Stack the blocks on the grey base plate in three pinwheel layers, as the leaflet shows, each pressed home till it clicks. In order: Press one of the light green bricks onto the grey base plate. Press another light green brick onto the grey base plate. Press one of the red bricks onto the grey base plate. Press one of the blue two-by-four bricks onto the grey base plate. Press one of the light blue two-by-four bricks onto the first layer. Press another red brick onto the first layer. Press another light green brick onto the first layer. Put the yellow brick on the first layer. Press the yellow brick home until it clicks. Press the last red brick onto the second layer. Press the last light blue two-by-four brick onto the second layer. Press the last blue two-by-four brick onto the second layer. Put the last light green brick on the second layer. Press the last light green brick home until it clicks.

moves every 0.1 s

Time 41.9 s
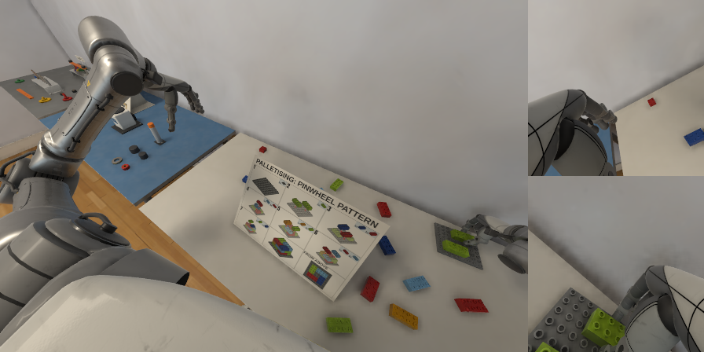C548 R687660322500600500547500588021t514525634i516574635m507548568r488546561e654568224 L441575381500600500460500408104t509510633i525388635m507387635r489387631e375580317

R499490499t499493500i500510500m500500506r501499506
R497482500500501500500i500505500m499500507r501499506
R491475504500506500500t500499500m499500506r501499505
R482473509500512500500m500499505r500499504
R473482513500517500500
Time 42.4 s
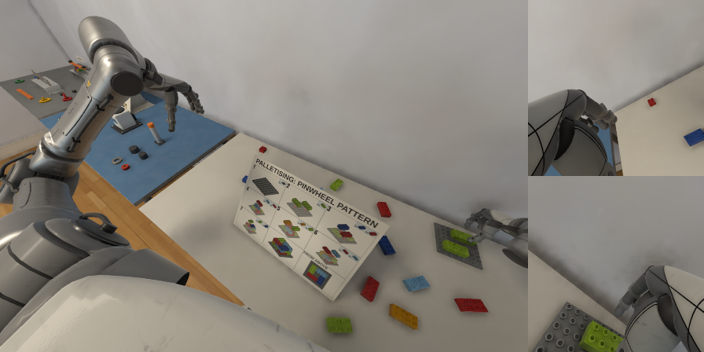C548 R683651324500600501554500584031t513518634i516583635m507547579r490544570e654565222 L441575381500600500460500408104t509510633i525388635m507387635r489387631e375580317

R467491517500519500500
R463498519499520500500e496515524
R462499520499520500500
R462499520500520500500
R462499519500520500500
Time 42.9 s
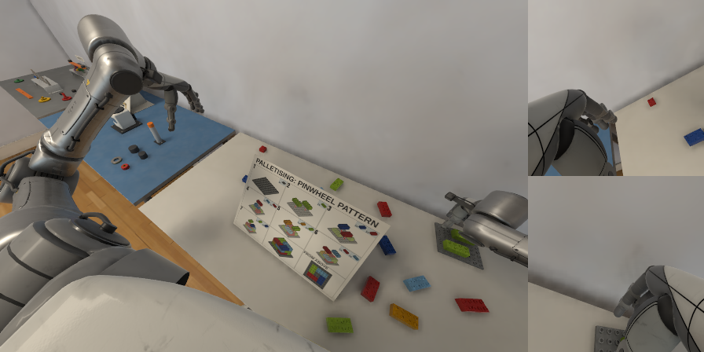C548 R666648334500600501580500560031t513518634i516583635m507547580r489544571e652571232 L441575381500600500460500408104t509510633i525388635m507387635r489387631e375580317

R462500520499520500500
R462500522499519500500
R461501523499520500500e481517545
R461501523499520499500
R462500524499520499500
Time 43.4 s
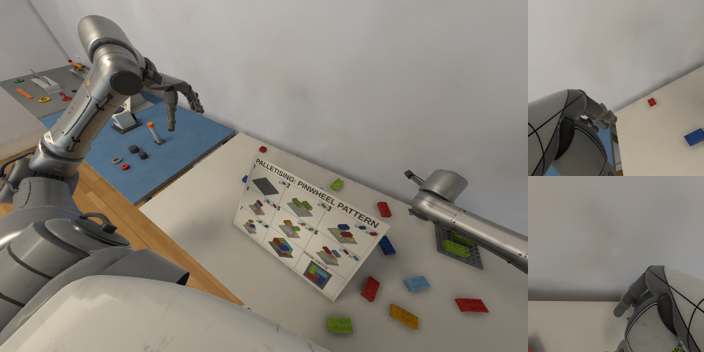C548 R647649345500600501596500529031t513518634i516583635m507547580r489544571e645581251 L441575381500600500460500408104t509510633i525388635m507387635r489387631e375580317

R461500524500520500500
R462503523500520500500
R465505521499519500500e466513544
R474509515499515500500
R484511509500510500500
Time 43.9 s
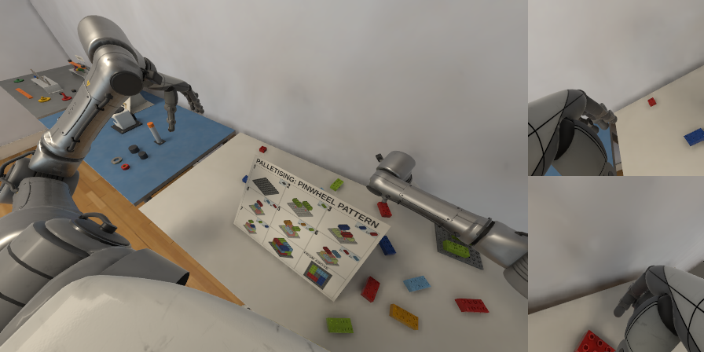C548 R630650356500600500600500496031t513518634i516583635m507547580r489544571e630588271 L441575381500600500460500408104t509510633i525388635m507387635r489387631e375580317

R494509502
R499503499
R500500498500500500500
hold
Rt500501500i500499500
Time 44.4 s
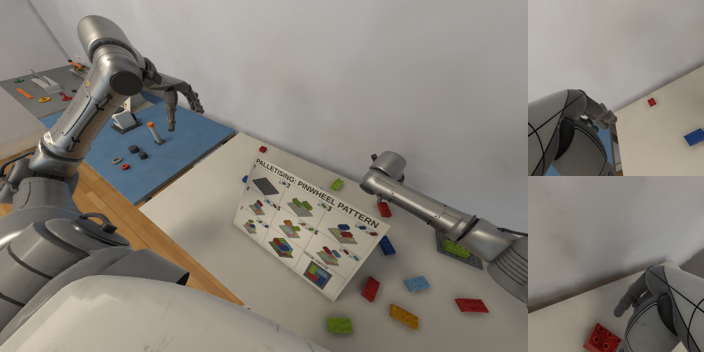C548 R628653357500600500600500492031t513518634i516583635m507547580r489544571e627590274 L441575381500600500460500408104t509510633i525388635m507387635r489387631e375580317

R501503497500501500500i500499500
R501508495500502500500t501509499i501491499m500500499
R501513494t500501500i500499500m500500501
R501516496500501499500t500501500i500499500
R500514497t500499501
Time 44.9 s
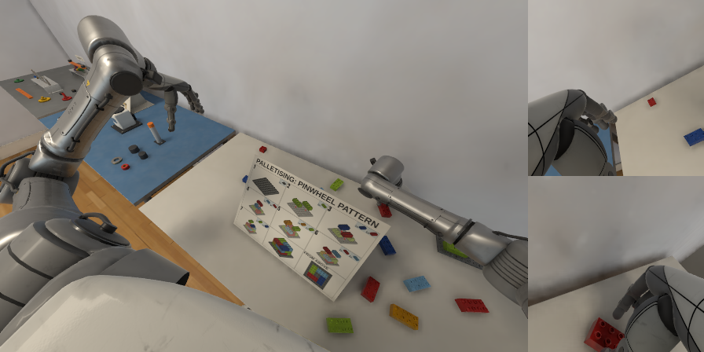C548 R628658355501600500599499490026t514522634i516580635m507547580r489544571e626593273 L441575381500600500460500408104t509510633i525388635m507387635r489387631e375580317

R500511498
R500506498
hold
R500499499
hold
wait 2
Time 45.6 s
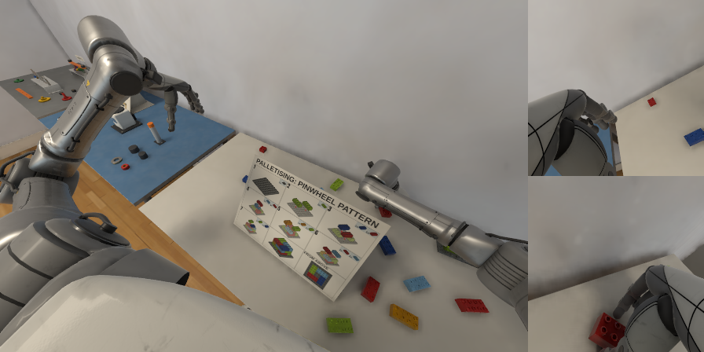C548 R628661355501600500599499489025t514522635i516580635m507547581r489544571e625594273 L441575381500600500460500408104t509510633i525388635m507387635r489387631e375580317

hold
R501499499
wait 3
Rt501505499i500498500
Rt502508499i500494500
Rt502511500i500491500
Rt502510500i500490500
Rt500501500i500497500
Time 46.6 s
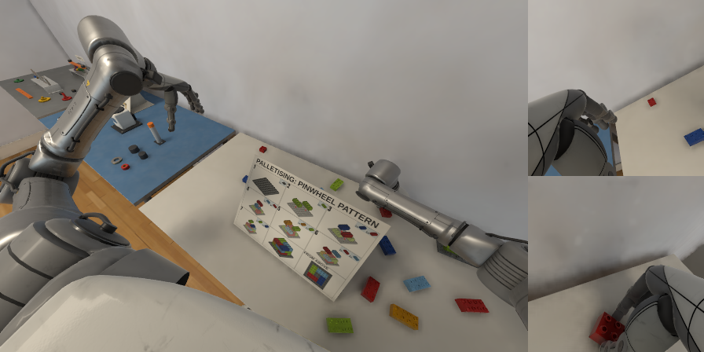C548 R628661355501600500599499489014t515530635i516574636m507547581r489544571e625594273 L441575381500600500460500408104t509510633i525388635m507387635r489387631e375580317

Rt501511496i502488496m500500498r500500499
Rt502525490i504474490m500500496r500500497
Rt504537484i506465484
R501495499t504536485m500500496r500500497
R501487498500499500500t504537485i506465485m500500497r500500497
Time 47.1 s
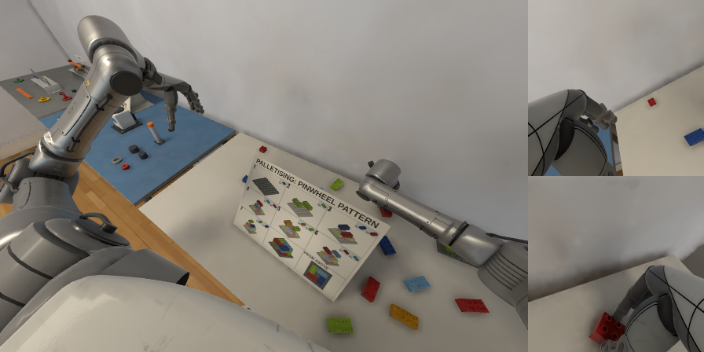C548 R628660355501600500599499490012t515531634i516572635m507547576r489544567e625594273 L441575381500600500460500408104t509510633i525388635m507387635r489387631e375580317

R503479497500495501500t504536485m500500497r500500497e510487498
R505475496500489501500t504537484m500500497r500500497e517482492
R508473494500484500500t504537484m500500497r500501497
R509473493500481500500t504536484m500500497r500501497
R509474493500480501500t504536484m500500497r500501497
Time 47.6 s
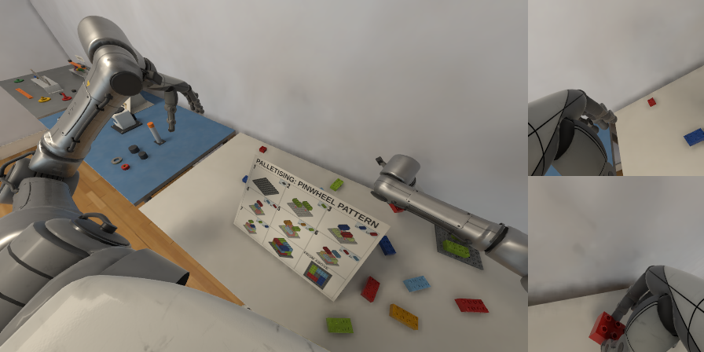C548 R631647353501600500599499514012t515531633i517572635m507547571r489545562e634586267 L441575381500600500460500408104t509510633i525388635m507387635r489387631e375580317

R509474493500480501500t504536484m500501497r500501498
R509474493500480500500t504536484
R510474493500480500500t504536484m500501498r500502499
R510475493500480501500t504536485m500501499e518475479
R509475493500480501500t504536485
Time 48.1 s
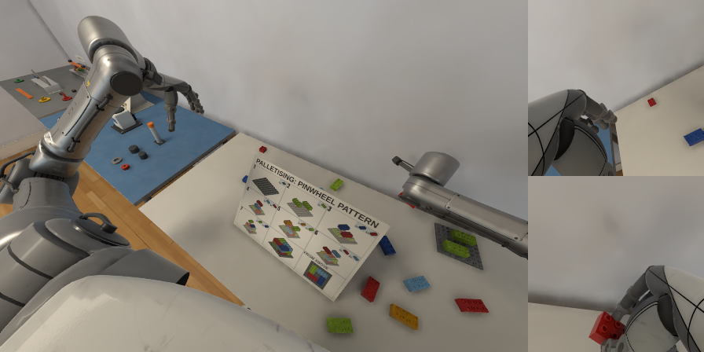C548 R636635350501600500588499548013t515532634i517572635m507548568r489547560e644576255 L441575381500600500460500408104t509510633i525388635m507387635r489387631e375580317

R509474493500480501500t504536484
R509474493500480501500t504536484i505464484
R510474493500480500500t504536484
R510474493501480500500t504536484
R509474493501480501500t504536484
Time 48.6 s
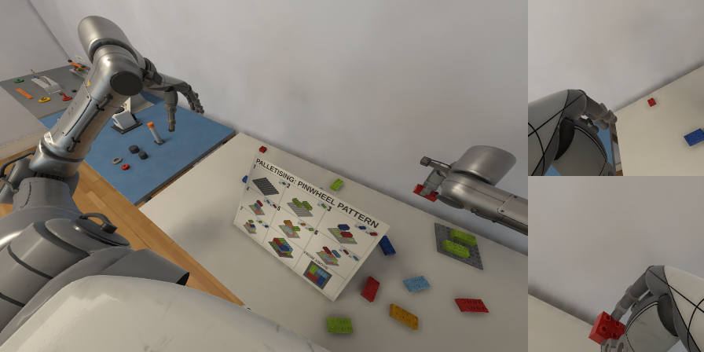C548 R640622347501600500565499576013t516532633i518572635m507549568r489547560e651564244 L441575381500600500460500408104t509510633i525388635m507387635r489387631e375580317

R509474493500480501500t504536485
R510476492500480501500t504536485
R513481490500480501500t504536484
R516487487500479501500t504536484
R519494484500479501500t504536484e504481478
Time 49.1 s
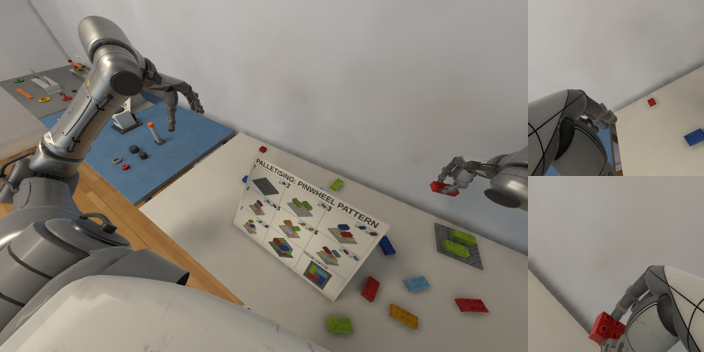C548 R646613343501600500533500594013t516532633i518572635m507549568r489547560e655554232 L441575381500600500460500408104t509510633i525388635m507387635r489387631e375580317

R521498481501480500500t504536484
R521499479501480500500t504536484
R519500479500480501500t504536484
R518501480500480501500t505536484
R516507482500480500500t505536484
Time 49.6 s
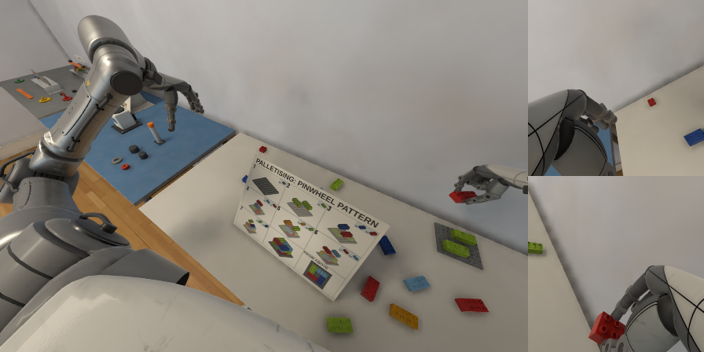C548 R656613333500600501498499600013t516532633i518572635m507549568r489547560e656546222 L441575381500600500460500408104t509510633i525388635m507387635r489387631e375580317

R514515486500480500500t505536484
R512521490499480500500t505536484
R511523492499480500500t505536484
R510523493500480500500t505536484
R510523492500479500500t505536484
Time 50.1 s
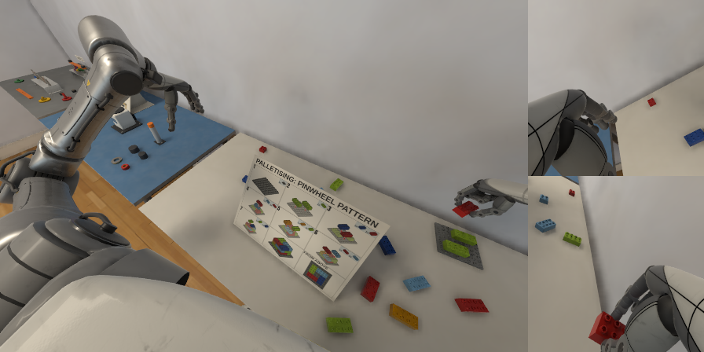C548 R662624329500600501463499593013t516532633i518572635m507549568r489547560e655550223 L441575381500600500460500408104t509510633i525388635m507387635r489387631e375580317

R510523492500479500500t505536484
R510524492500479500500t505536484
R511524493500480500500t505536484
R511524493500480500500t505536484
R510524492499480499500t505536484
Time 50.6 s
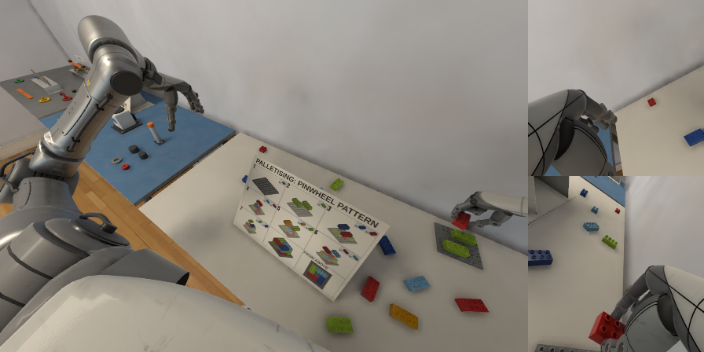C548 R668637325499600501432499574013t516532633i518572635m507549568r489547560e654561231 L441575381500600500460500408104t509510633i525388635m507387635r489387631e375580317

R510524492499479499500t506536484
R510523493500480499500t506536484e491518534
R510524494500481500500t506536484
R508521495500485499500t506536484
R503518496499491499500
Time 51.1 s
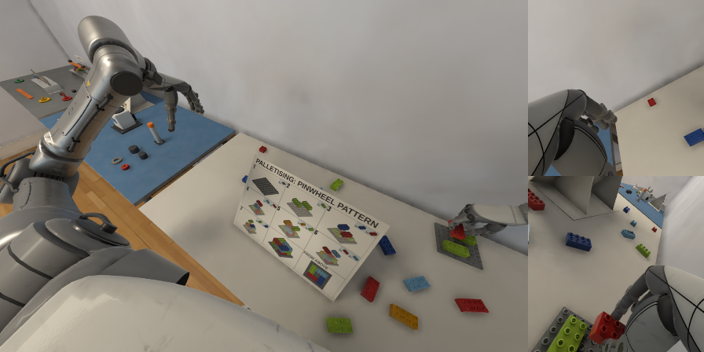C548 R673649322499600501413498549013t516532633i518572635m507549568r489547560e649571245 L441575381500600500460500408104t509510633i525388635m507387635r489387631e375580317

R501512497
R500505498
hold
hold
hold
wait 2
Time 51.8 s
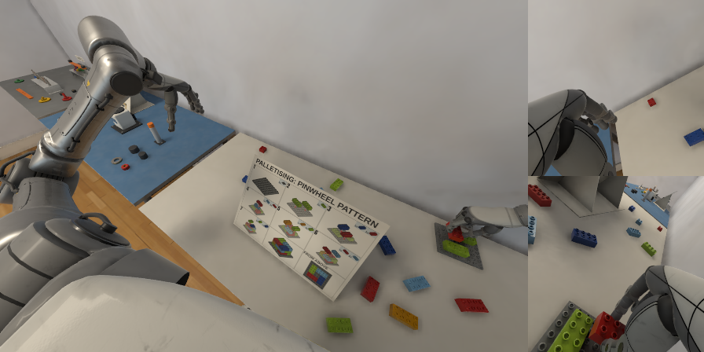C548 R673652322500600500412500548013t516532633i518572635m507549568r489547560e648573248 L441575381500600500460500408104t509510633i525388635m507387635r489387631e375580317

R499499499
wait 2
R500502500501501501500
R500506501501502501500
R499509501
R500509499
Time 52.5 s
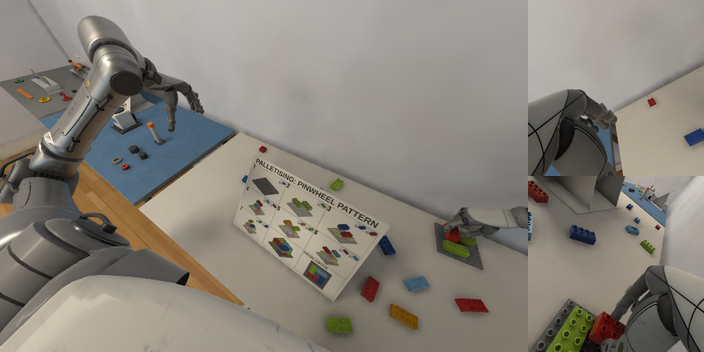C548 R673655323499600501413498549013t516532633i518572635m507549568r489547560e647575249 L441575381500600500460500408104t509510633i525388635m507387635r489387631e375580317

R500508497
R500507496
R500505497
R500503498
R499502498
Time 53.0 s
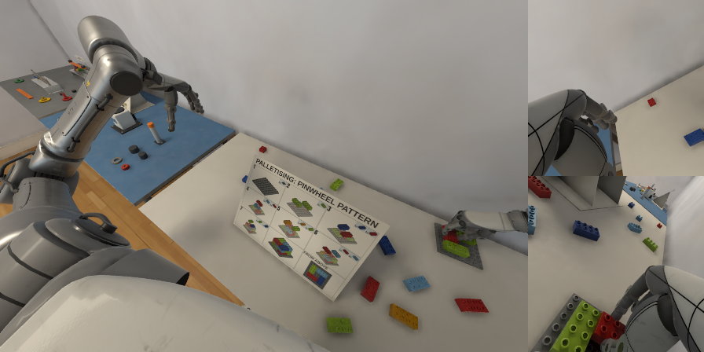C548 R673658322499600501413498549013t516532633i518572635m507549568r489547560e646577250 L441575381500600500460500408104t509510633i525388635m507387635r489387631e375580317

R499502498
R500503498
R500504499
R500506500
R500510501
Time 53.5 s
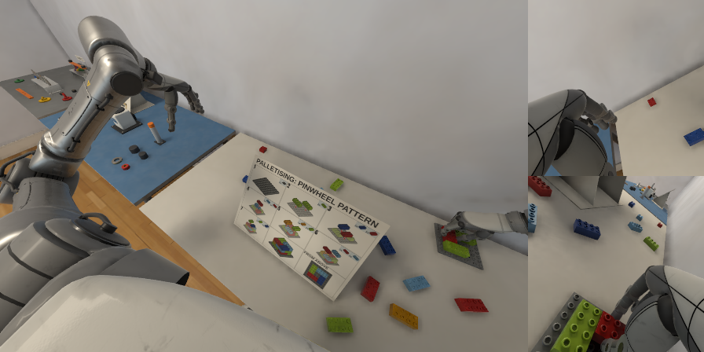C548 R674659322499600501413498549013t516532633i519573635m507549568r489547560e646578252 L441575381500600500460500408104t509510633i525388635m507387635r489387631e375580317

R501512501
R501514501t504535485
R501512501t504535485
Rt504535485
Rt504535485
Rt504535485
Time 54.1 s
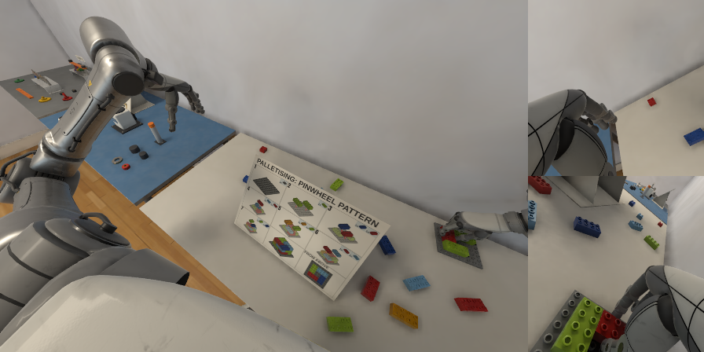C548 R675660323499600501413498549012t516532633i519573635m507549568r489547560e644579256 L442575381500600500460500408104t509510633i525388635m507387635r489387631e376580318

Rt502527490i502472490
R499504499t501509498i501490498
R499499498t500499500i501500500
R499498498i501501500
Ri500501500
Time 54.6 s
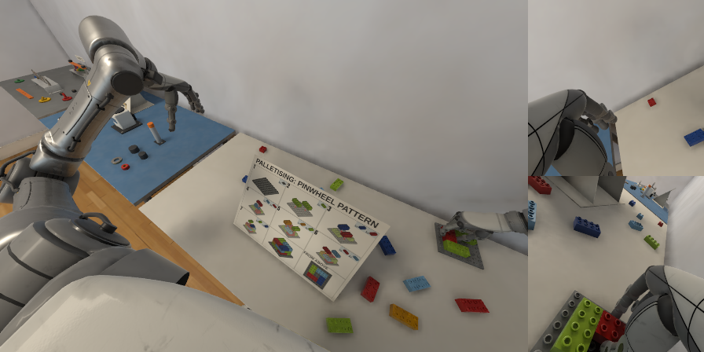C548 R673660322499600501413499549016t515530633i519575635m507549568r489547560e645578252 L441575381500600500460500408104t509510633i525388635m507387635r489387631e375580317

Rt500500499
Rt500498500i500502500
R499497498t499492500i500507500m500499504r500498503
R499496499t498487501i499511500m500499506r500497507
R499489499t498491501i498508500m500500506r500497507
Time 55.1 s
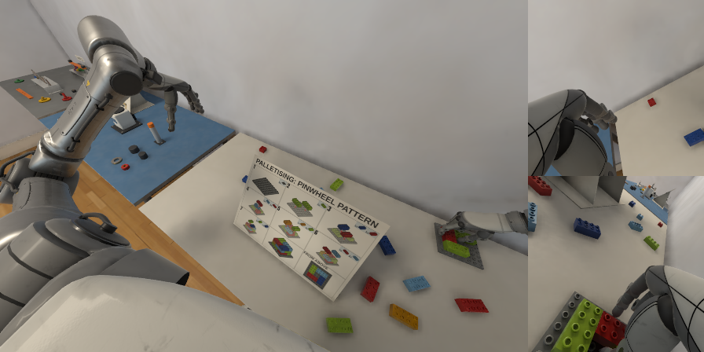C548 R673659322499600501413499549029t514520634i518584635m507547572r489544565e645578251 L441575381500600500460500408104t509510633i525388635m507387635r489387631e375580317

R495480500500499500500i498503500m499500507r500499506e506487495
R485469501500494500500i499499500m499500506r500499504
R474463503500488499500i499498500m500499505r500500503
R463465506500483499500r500500502
R455472508500481499500
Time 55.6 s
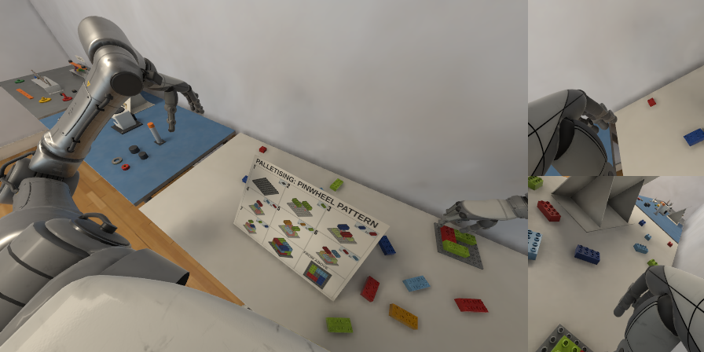C548 R662644324501600501406500533031t513518634i516583635m507547580r489544571e650570245 L441575381500600500460500408104t509510633i525388635m507387635r489387631e375580317

R449484510499480500500e498493508
R445494511499480501500e495498514
R443498512500480501500e494502519
R443499511500480501500
R443499510499481501500
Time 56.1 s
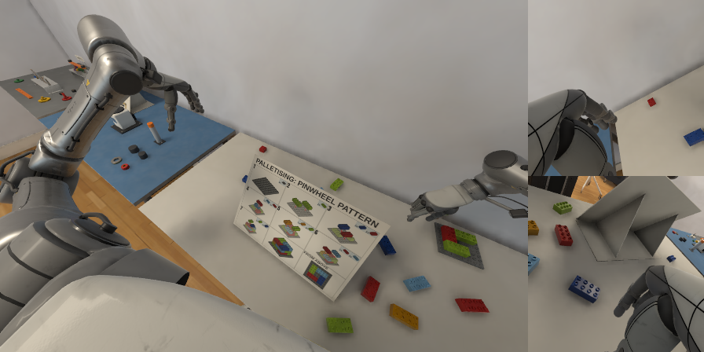C548 R634641330501600501400501498031t513518634i516583635m507547580r489544571e649568250 L441575381500600500460500408104t509510633i525388635m507387635r489387631e375580317

R443499511499481501500
R443500511500481500500e486506529
R445499510500481500500e485504529
R454499508500484501500e485504527
R465499506500488501500
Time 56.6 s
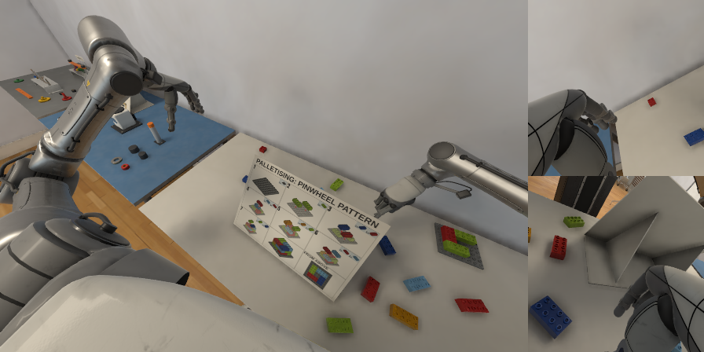C548 R608641335500600500405501467031t513518634i516583635m507547580r489544571e643571262 L441575381500600500460500408104t509510633i525388635m507387635r489387631e375580317

R482499502
R494500499500498500500
hold
hold
hold
hold
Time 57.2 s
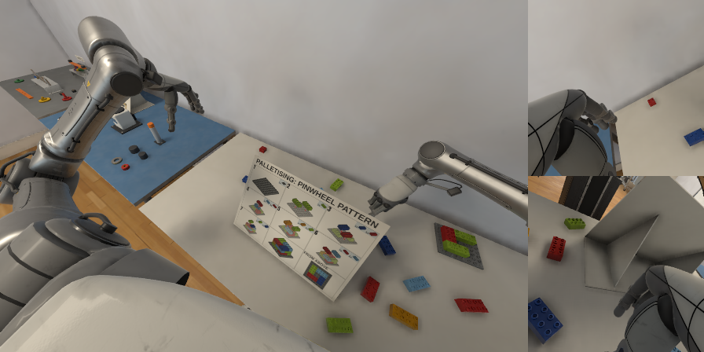C548 R604641336501600500407501464031t513518634i516583635m507547580r489544571e641571265 L441575381500600500460500408104t509510633i525388635m507387635r489387631e375580317

R500499499 B501502503
B502508513
B505517528
B507527544
B509535557
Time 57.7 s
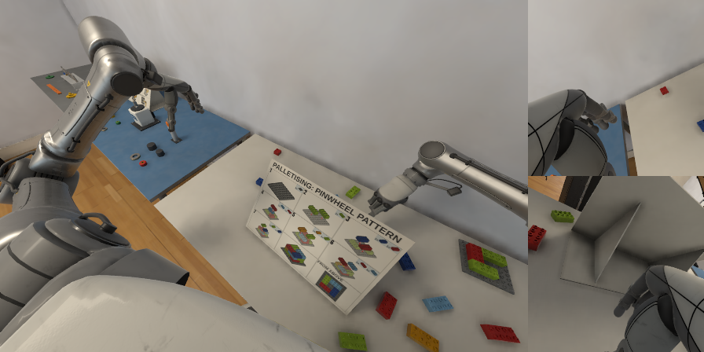C548 R604642336500600500407500464031t513518634i516583635m507547580r489544571e642571262 L441575381499600500460500408104t509510633i525388635m507387635r489387631e377580319

B510541566
B511545572
B512547576
B511547577
B511545573
